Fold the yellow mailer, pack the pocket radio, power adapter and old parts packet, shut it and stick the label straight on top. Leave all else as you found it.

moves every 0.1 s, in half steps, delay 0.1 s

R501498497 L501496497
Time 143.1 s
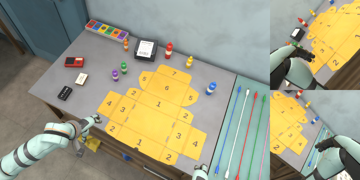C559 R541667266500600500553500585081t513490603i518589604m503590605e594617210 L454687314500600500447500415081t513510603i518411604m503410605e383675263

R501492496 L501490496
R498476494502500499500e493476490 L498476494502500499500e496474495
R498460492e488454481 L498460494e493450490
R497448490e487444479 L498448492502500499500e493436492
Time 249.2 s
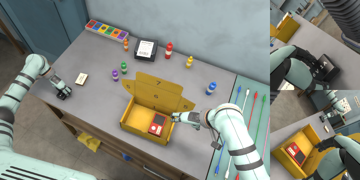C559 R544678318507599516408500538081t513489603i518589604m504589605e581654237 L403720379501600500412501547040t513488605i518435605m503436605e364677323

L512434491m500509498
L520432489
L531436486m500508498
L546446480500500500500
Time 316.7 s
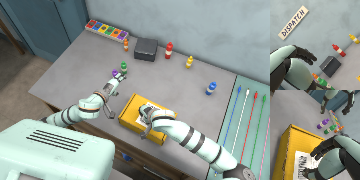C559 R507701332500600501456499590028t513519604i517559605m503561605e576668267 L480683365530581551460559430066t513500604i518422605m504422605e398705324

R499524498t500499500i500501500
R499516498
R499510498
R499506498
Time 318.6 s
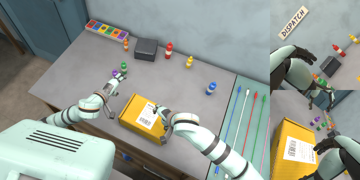C559 R529687324498600506456494589067t512499604i518579605m503579605e589654243 L480683365530581551460559430066t513500604i518422605m504422605e398705324

R574470473
R544482485502500499500
R517492494
R504496499500500500500
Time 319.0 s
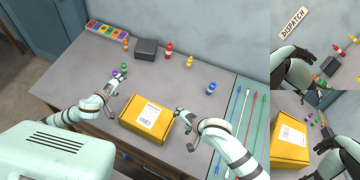C559 R543682320496600508455491589066t512499604i518578605m503579605e591649232 L480683365530581551460559430066t513500604i518422605m504422605e397705324

hold
R498498499
hold
hold
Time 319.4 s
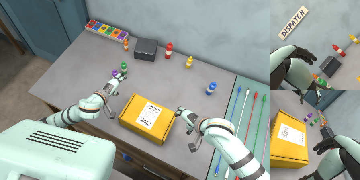C559 R543682320496600508456491589066t512499604i518578605m503579605e591649232 L481683365529581551460559430066t513500604i518422605m504422605e398705324

hold
hold
hold
hold
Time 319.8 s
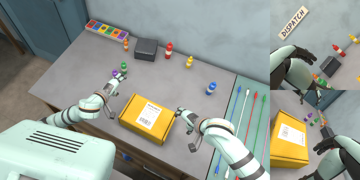C559 R543682320496600508456491589066t512499604i518578605m503579605e591649232 L481683365529581551460559430066t513500604i518422605m504422605e398705324

hold
hold
hold
hold
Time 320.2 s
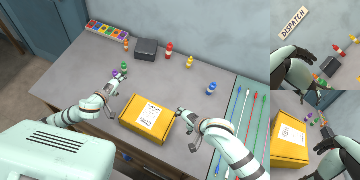C559 R543682320496600508456491589066t512499604i518578605m503579605e591649232 L481683365529581551460559430066t513500604i518422605m504422605e398705324

done
